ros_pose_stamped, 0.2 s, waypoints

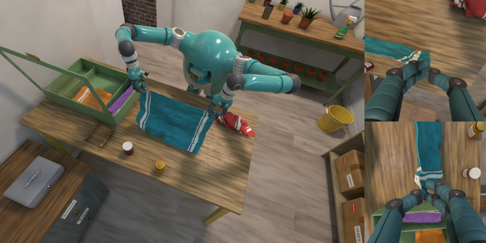R 537 -160 272, 0 27 -96, 99 16 4, 0, tips 0 -2 144, 12 6 147, -12 1 146. L 461 241 274, 7 -12 -99, -34 93 -14, 0, tips 0 1 142, 12 0 144, -12 -6 147. Base. Camera 1080 342 1021, -53 -23 -81, -52 85 9
right_pose: {position: {x: 0.5374, y: -0.1599, z: 0.2720}, orientation: {x: -0.639, y: -0.757, z: -0.104, w: 0.089}}
right_gripper: {position: 0.0000}
right_thumb: {thumb_x: 0.0000, thumb_y: -0.0022, thumb_z: 0.1443}
right_index: {index_x: 0.0115, index_y: 0.0059, index_z: 0.1473}
right_middle: {middle_x: -0.0115, middle_y: 0.0006, middle_z: 0.1461}
left_pose: {position: {x: 0.4606, y: 0.2415, z: 0.2738}, orientation: {x: -0.175, y: 0.982, z: -0.068, w: 0.024}}
left_gripper: {position: 0.0000}
left_thumb: {thumb_x: 0.0000, thumb_y: 0.0009, thumb_z: 0.1417}
left_index: {index_x: 0.0115, index_y: -0.0004, index_z: 0.1440}
left_middle: {middle_x: -0.0115, middle_y: -0.0061, middle_z: 0.1467}
base: {forward: 0.0000, left: 0.0000, turn_left: 0.000}

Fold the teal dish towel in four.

right_pose: {position: {x: 0.4842, y: -0.1687, z: 0.2420}, orientation: {x: -0.638, y: -0.758, z: -0.100, w: 0.094}}
right_thumb: {thumb_x: 0.0000, thumb_y: 0.0175, thumb_z: 0.1325}
right_index: {index_x: 0.0115, index_y: -0.0114, index_z: 0.1377}
right_middle: {middle_x: -0.0115, middle_y: -0.0150, middle_z: 0.1378}
left_pose: {position: {x: 0.4075, y: 0.2327, z: 0.2438}, orientation: {x: -0.166, y: 0.984, z: -0.069, w: -0.017}}
left_thumb: {thumb_x: 0.0000, thumb_y: -0.0109, thumb_z: 0.1350}
left_index: {index_x: 0.0115, index_y: 0.0091, index_z: 0.1394}
left_middle: {middle_x: -0.0115, middle_y: 0.0103, middle_z: 0.1381}
base: {forward: 0.0001, left: 0.0002, turn_left: 0.000}
